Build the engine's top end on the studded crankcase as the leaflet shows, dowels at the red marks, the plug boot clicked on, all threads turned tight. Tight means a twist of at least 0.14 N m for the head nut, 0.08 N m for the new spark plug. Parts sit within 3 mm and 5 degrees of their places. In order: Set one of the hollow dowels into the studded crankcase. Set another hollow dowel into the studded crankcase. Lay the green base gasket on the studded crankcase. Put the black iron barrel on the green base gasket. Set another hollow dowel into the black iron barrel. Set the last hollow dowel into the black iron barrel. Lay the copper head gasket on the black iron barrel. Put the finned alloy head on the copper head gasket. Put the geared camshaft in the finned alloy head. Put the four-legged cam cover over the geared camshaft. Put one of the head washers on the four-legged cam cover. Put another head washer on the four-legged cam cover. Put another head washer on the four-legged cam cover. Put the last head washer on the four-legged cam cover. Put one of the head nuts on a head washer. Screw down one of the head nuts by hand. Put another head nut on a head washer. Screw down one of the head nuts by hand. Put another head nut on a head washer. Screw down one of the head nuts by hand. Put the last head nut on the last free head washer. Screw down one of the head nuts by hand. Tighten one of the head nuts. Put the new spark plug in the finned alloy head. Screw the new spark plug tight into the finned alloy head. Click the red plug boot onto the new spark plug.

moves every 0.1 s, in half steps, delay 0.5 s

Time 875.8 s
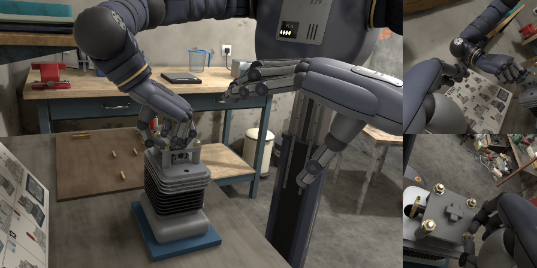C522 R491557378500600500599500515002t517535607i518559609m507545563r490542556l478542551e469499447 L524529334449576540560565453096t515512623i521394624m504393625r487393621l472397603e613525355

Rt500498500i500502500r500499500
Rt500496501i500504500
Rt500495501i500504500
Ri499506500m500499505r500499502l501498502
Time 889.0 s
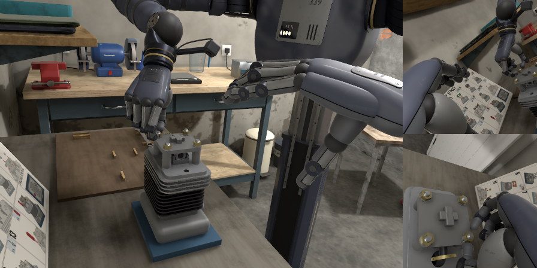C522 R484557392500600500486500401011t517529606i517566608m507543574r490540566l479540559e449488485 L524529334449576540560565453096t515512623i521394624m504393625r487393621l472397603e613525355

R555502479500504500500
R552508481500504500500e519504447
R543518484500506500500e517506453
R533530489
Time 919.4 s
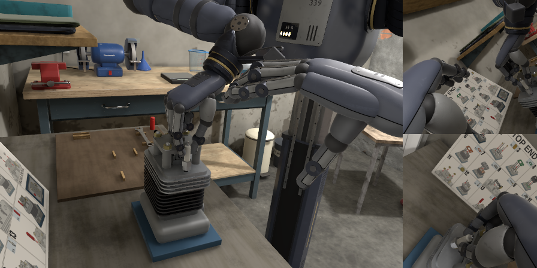C522 R499554376497600497415496447001t515535624i516558626m507545563r490543556l478542551e467490448 L524529334449576540560565453096t515512623i521394624m504393625r487393621l472397603e613526355

Rm500499504r500500502
Rr500500502
Rt500499500m499500502r500500502
Rm499501502r500500502
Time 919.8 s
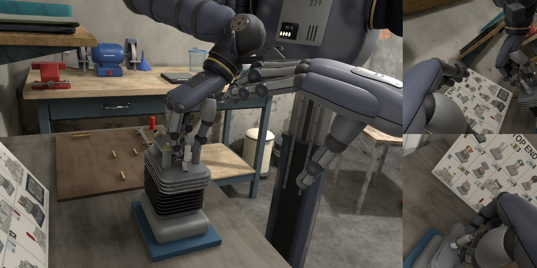C522 R499554376497600498415496447009t515530624i515564626m507544567r490540559l478540553e467490448 L524529334449576540560565453096t515512623i521394624m504393625r487393621l472397603e613526355

Rr500500502
R500498500t501503499i501496499
R497492501499500504500t501508498i501492498m500500498r500500499l500500499
R497490501498490506500t500502500i500498500m501500500r500500501l500501500
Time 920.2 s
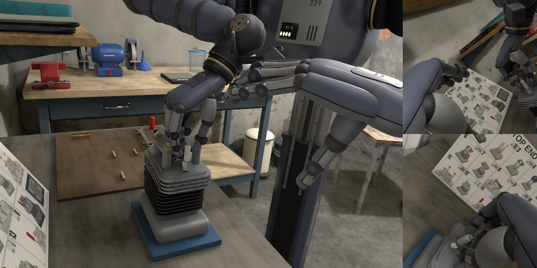C522 R499554376497600498415496447009t515530624i515564626m507543573r490540564l479539559e467490448 L524529334449576540560565453096t515512623i521394624m504393625r487393621l472397603e613526355

R500496500499476502500t501505499i501494499m500500499r500500499l500500499
R499500502500454500500t501511497i502489496m500500497r500500497l500500497e473482533
R499500502500430500500t500498501i500503501m500500501r500500501l500500501
R499498502498410499500i499506501m500500502
R497500503499398497500t499495502r500500502l500500502e453480576 Le500502500
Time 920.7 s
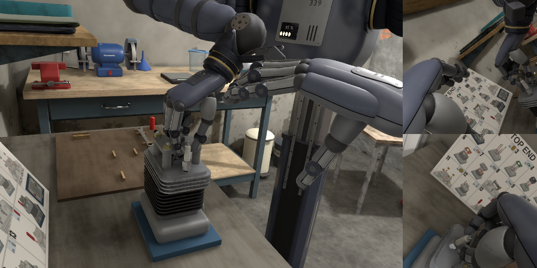C522 R499553376495600497416495447003t515534623i516559624m506543573r490540565l479539559e467490448 L524529333449576540560565453096t515512623i521394624m504393625r487393621l472397603e613526355

R497500503500404500500t499498501r500500501
R497500501500422500500i499500500e482468538
R497502501499434497500t497496500e494458519
R497502501499440497500t497495500i500499500
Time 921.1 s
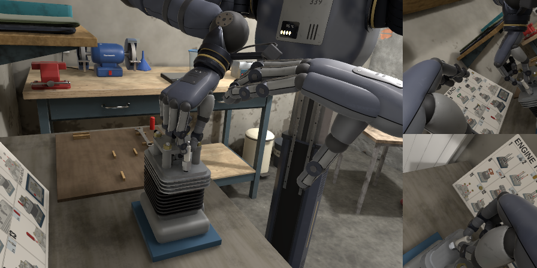C522 R499553376496600496437494422000t516535623i516557624m506543572r490540564l479539557e461487455 L524529333449576540560565453096t515512623i521394624m504393625r487393621l472397603e613525355

R496500501500446500500t497495500
R494500498500450500500t497494501e497510503
R496500499500452500500e491550508
R497502501501454498500t498494501e491574510
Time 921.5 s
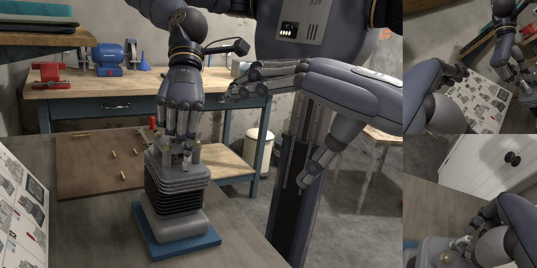C522 R499553377499600495500495400003t517535624i515562625m506544574r490540566l478539560e455481466 L524529334449576540560565453096t515512623i521394624m504393625r487393621l472397603e613525355

R497502501501448498500t498494501e499592504
R498504499500432500500t498495501e513602485
R498504499501418498500t499497501e530594463
R500504500501406498500
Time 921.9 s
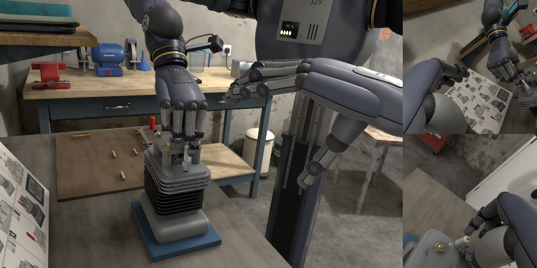C522 R499553376502600495545494411004t515534623i515561625m506544574r490540566l478539560e455477467 L524529333449576540560565453096t515512623i521394624m504393625r487393621l472397603e613525355

R501506496501396498500t500499501
R503506497500398500500t499500501
R504506499502404501500t499502500i500498500e576480404
R504498499502424501500t501508499i501496500
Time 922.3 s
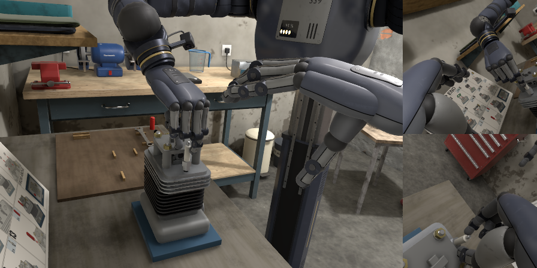C522 R499552376504600496579495439008t514529624i515561625m506544574r490540566l478539560e455495467 L523529334449576540560565453096t515512623i521394624m504393625r487393621l472397603e613525355

R502494501502450501500t501508499i500496500
R501498503502486501500t501503499i500499500
R497500501499520502500t501507498i501494498m500500499r500500499
R497500503499554502500t502513496i502489496m500500497r500500497l501500497e447506550
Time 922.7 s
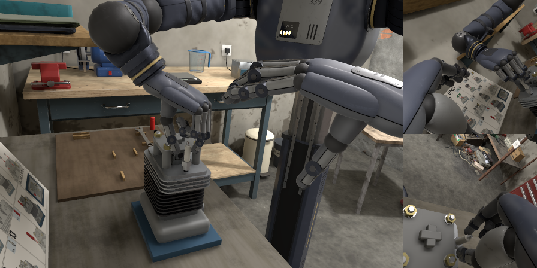C522 R499553376506600500599494508009t514529625i515561625m506544574r490540566l478539560e467502451 L523529333449576540560565453096t515512623i521394624m504393625r487393621l472397603e613525355

R495500503500580500500t501511497i501491497
R497500503500596500500t502512496i502489496m500500497r500500497e425504594
R497498503500606500500t503512496i502487495m500500497r500500497l501500497
R499498504501602498500t503514495i502485494m500500497r500500497e443482589
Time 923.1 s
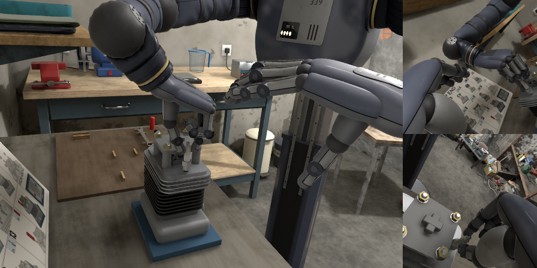C522 R500553376506600502594494534002t515534624i516558625m506544574r490540566l478539560e476499440 L524529333449576540560565453096t515512623i521394624m504393625r487393621l472397603e613525355

R499498502499592497500t504515494i503483493m500500497r500500497e457442564
R499498502498582499500m500500497r500500497l500500498e474404536 Le500500500
R501498503498568499500m500500497l500500498e489402515
R501498503498554499500m500500497r500501498l500501498 Le500498500
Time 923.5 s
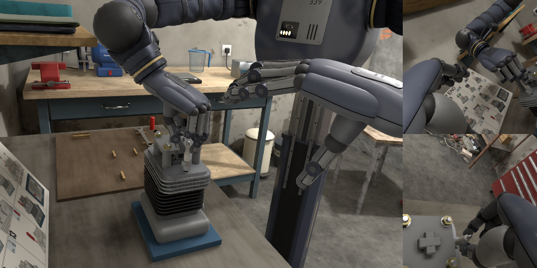C522 R499553376505600499596495474000t514537624i516557625m506544571r490540563l479539557e463501454 L524529334449576540560565453096t515512623i521394624m504393625r487393621l472397603e613525355

R501498503500548500500
R501498504500548500500t505515494m500501497r499501499l500501499
R501498503500552500500t505511497i500488496r499501499l500501499
R501498503500558500500t506512496i500487495
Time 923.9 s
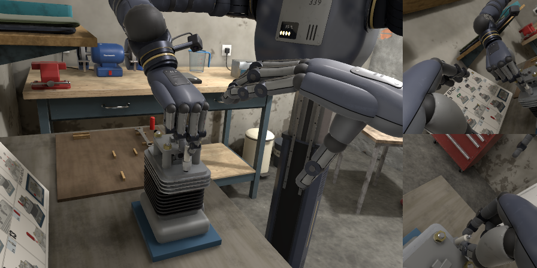C522 R499553376503600496561495421000t514538623i518557625m506544567r491539559l479539554e454489468 L523529334449576540560565453096t515512623i521394624m504393625r487393621l472397603e613525355

R501498503500562500500t506514495i501485494r500501499l500501499
R499498502500566500500t507516494i503484493r500501499
R501500503499584502500r500502499e523524455
R504500501499602502500t505516494
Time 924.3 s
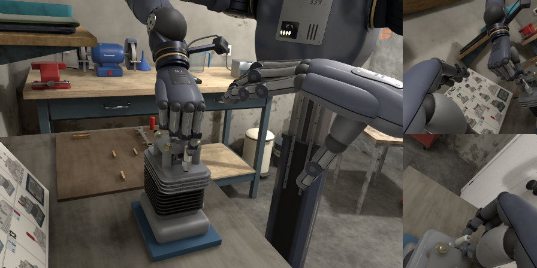C522 R499553376502600495528494404000t513538623i518557625m506545564r490540558l479540552e455476467 L523529333449576540560565453096t515512623i521394624m504393625r487393621l472397603e613525355

R504498499499610502500t503516494e553520416
R504498499502610501500
R503498497502604501500e567522420 Le501500498
R501498498501594503500t503512496i502489496
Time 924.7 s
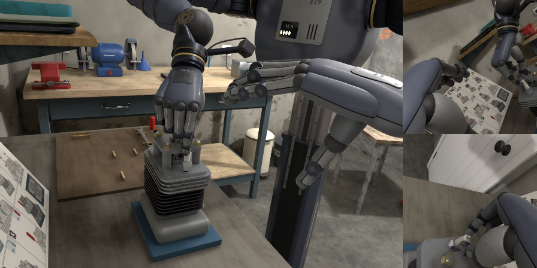C522 R499553377500600495479495402000t515537624i516556625m507545563r490542556l478542551e455481465 L523529333449576540560565453096t515512623i521394624m504393625r487393621l472397603e613525355

R501498498501572503500t502504499i501496499
R501498498502548501500t501500500i500501500
R500498500502526501500t501498500i499502500
Rt502498500i499503500
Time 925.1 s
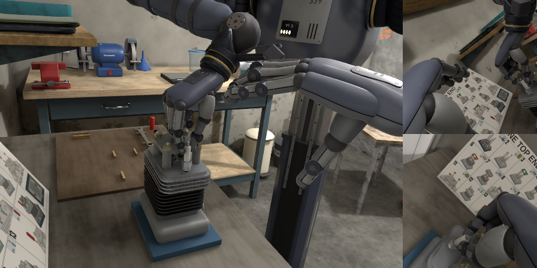C522 R499553377496600496415495447000t515537624i517556625m507545563r490543556l478542551e465486450 L524529334449576540560565453096t515512623i521394624m504393625r487393621l472397603e613525355

hold
Rt501499500
hold
Rt500499500m500500501r500500501l500500501
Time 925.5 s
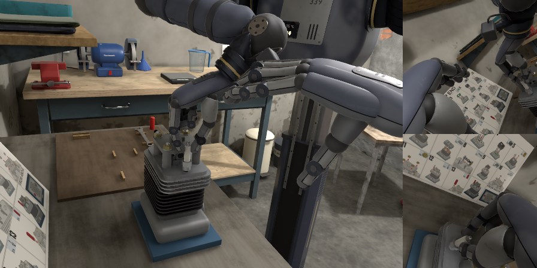C522 R499553376494600499401494491001t514535624i517557625m507545563r490543556l478542551e475491439 L524529334449576540560565453096t515512623i521394624m504393625r487393621l472397603e613525355

Rt500499500i500501500m500499505r500500503l500499504
Rt500498500i499502500m500499504r500499504l500499503
Ri499502500m500499507r500498507l501498505
Rl500499503
R500500500500498500500t500501500m500500507r500499505l501499505
R500500500500484500500t501505499i501496499m500500503l500500502
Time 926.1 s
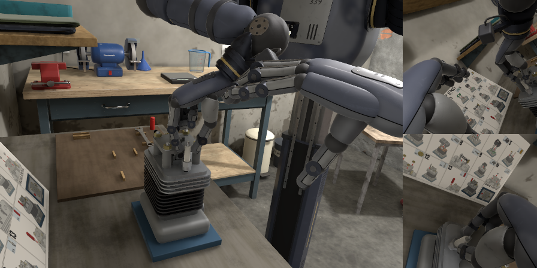C522 R499553377494600500400494493005t515533624i516560625m507545563r490543557l478542551e476491439 L524529333449576540560565453096t515512623i521394624m504393625r487393621l472397603e613525355

R497500501500466500500t500500501i500501500m500500503l501500502e478482518
R499500502500440500500t500505499i500495499m499500500
R499500502500416500500t500510497i501490497m500500497r500500497l500500498
R499500504501400498500t500499500i500501501m500500501r500500501l500500501e436472572
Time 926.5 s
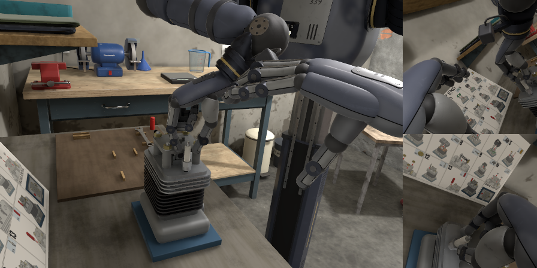C522 R499553377494600500400494493007t515531624i515562625m507543571r490541564l478540557e476491439 L524529334449576540560565453096t515512623i521394624m504393625r487393621l472397603e613525355

R497498503499394497500t499496501m500500501r500500501
R497498501498390499500t499495501i499505501e442476585
R497500501498392499500
R497500501501408498500t499498500i500501500
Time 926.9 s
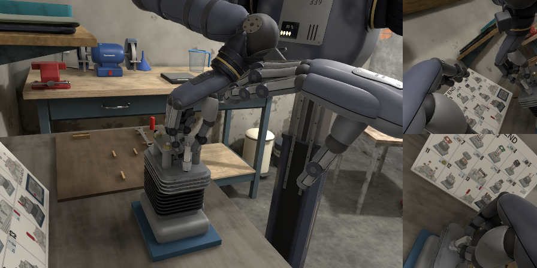C522 R499553376494600498406494468004t515533624i516561625m506543574r490540566l479539559e472488443 L524529333449576540560565453096t515512623i521394624m504393625r487393621l472397603e613525355

R497502501501426498500e489464530
R497502501499434497500t497496501
R496500501499440497500e505456504
R494500498498450499500t497495501
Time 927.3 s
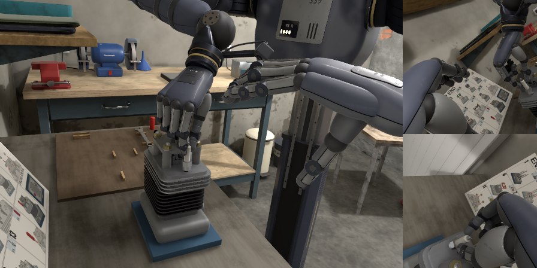C522 R499553376497600495465494406005t516533624i515562625m506543574r490540566l479539560e459483459 L523529334449576540560565453096t515512623i521394624m504393625r487393621l472397603e613525355

R494500498500456500500t497494502e494520505
R496502499500456500500t497494501
R496502501501456498500t497494501e486582512
R497504501501446498500t497493501e494600505 Le500502500
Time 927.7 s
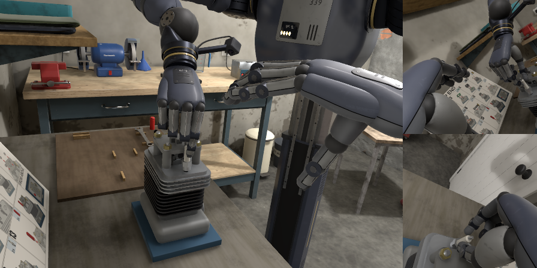C522 R500553377501600495521495402003t517535623i516562625m506543574r490540566l479539560e455476466 L524529333449576540560565453096t515512623i521394624m504393625r487393621l472397603e613525355

R496504501500430500500e510608488
R500504500500418500500e526592462
R499506497503408499500t499497501
R501506498503396499500
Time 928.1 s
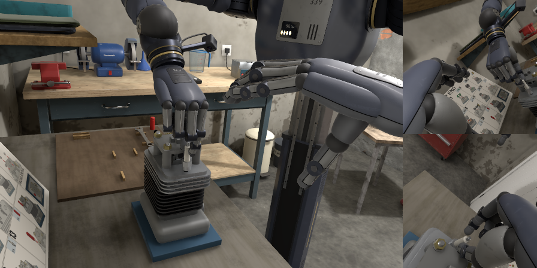C522 R499552376502600494553494415004t515533624i516562625m506543574r490540566l479539560e455478467 L524529334449576540560565453096t515512623i521394624m504393625r487393621l472397603e613525355

R503506499501396498500t499499500
R505506497503404499500t499503500i500497500e581486402
R506500500503426499500t501508499i500495500
R506496502500450500500t501508499i500495500
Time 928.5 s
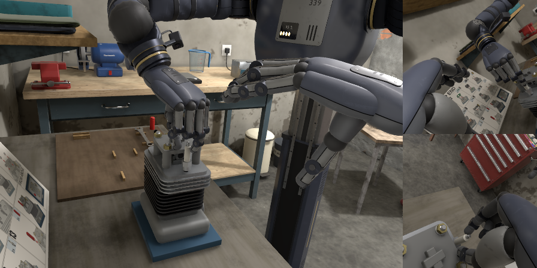C522 R499552376504600496589494454008t514529625i516562625m506543574r490540566l479539560e456498465 L523529334449576540560564453096t515512623i521394624m504393625r487393621l472397603e613525355

R503498503502486501500t501504499i500497499
R497498501502522501500t501508497i501492497m500500499r500500499l500500498
R497500503500558500500t502514495i502488495m500500497r500500497e444504552
R495500503500582500500t502511497i502490497l501500497
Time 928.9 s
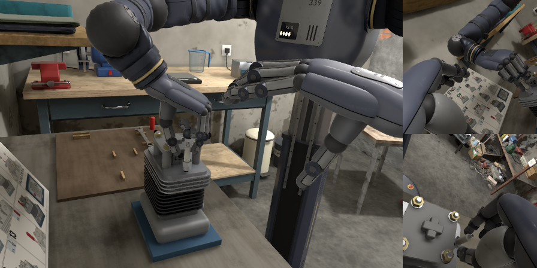C522 R499553376506600501597494524007t514530625i516561626m506543574r490540566l479539560e470500445 L523529333449576540560565453096t515512623i521394624m504393625r487393621l472397603e613525355

R497498503500598500500t502512497i502489496m500500497r500500497e423502598
R497498503500606500500t503513496i502486495m500500497r500500497l501501497
R499498504498598499500t503514495i502484494m500500497r500500497e445472581
R499500502498586499500t504516494i503482493m500500497r500500497l500500498e462454561
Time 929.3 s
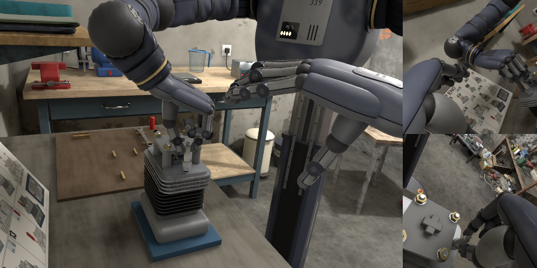C522 R499553376506600502597494525000t514536624i516557625m506543573r490540565l479539559e474499441 L524529333449576540560565453096t515512623i521394624m504393625r487393621l472397603e613525355

R497500501499578497500m500500497r500500497l500500498
R499500502499568497500m500500497l500500498e485442522
R499500502500558500500i503483493m500500497r500501497l500501498
R499498502500554500500e503436497
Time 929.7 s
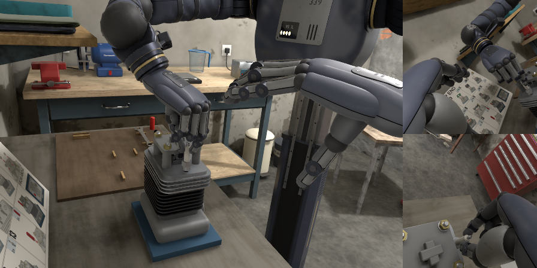C522 R499553376505600498589495455000t513538624i516557625m506544570r490540562l479540556e459499460 L524529334449576540560565453096t515512623i521394624m504393625r487393621l472397603e613525355

R499500502500552500500m500501498l500501498
R501500504500554500500t504516494m500501498r499501499
R501500504500560500500
R501500503500564500500
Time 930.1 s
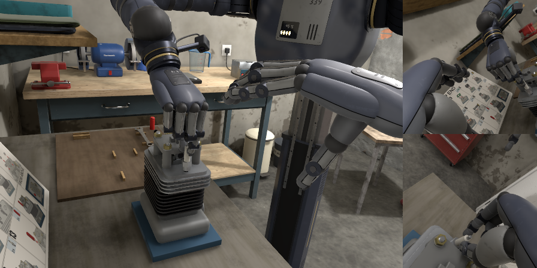C522 R499553376503600495553494415000t513538624i516557625m506544566r490540558l479540553e454488469 L524529334449576540560565453096t515512623i521394624m504393625r487393621l472397603e613525355

R501500503500574500500r500502499
R502500501500592500500e527524446
R502498501500606500500
R502500501502610501500e556520415
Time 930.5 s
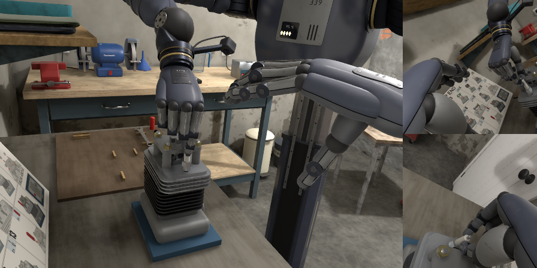C522 R499553376501600494515494401000t513538624i516557625m506545563r490542556l478541551e454480468 L524529333449576540560565453096t515512623i521394624m504393625r487393621l472397603e613525355

R503500499502608501500
R503498499501602503500
R500498500502590501500t504510497i502491497e561524437
R500498500502566501500t502502500i500499500
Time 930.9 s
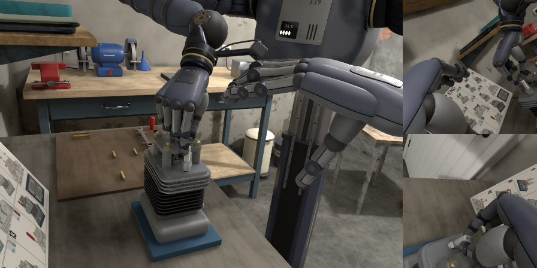C522 R499553377498600494455494411000t514538624i516556625m507545563r490543556l478541551e457485462 L523529334449576540560565453096t515512623i521394624m504393625r487393621l472397603e613525355

R500498500502542501500t501499500i499502500e532500470
Rt502498500i499503500
R499500502502506501500t502497500i500504500
hold
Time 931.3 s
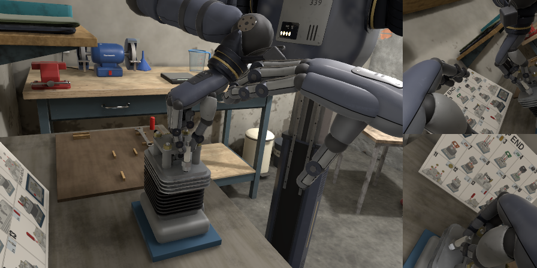C522 R499553376495600497406494467000t512537624i516555625m507545563r490543556l478541551e469491445 L524529334449576540560565453096t515512623i521394624m504393625r487393621l472397603e613525355

Ri500502500
hold
Rm500500501
Rt501499500i499501500m500500502r500499502l501498503
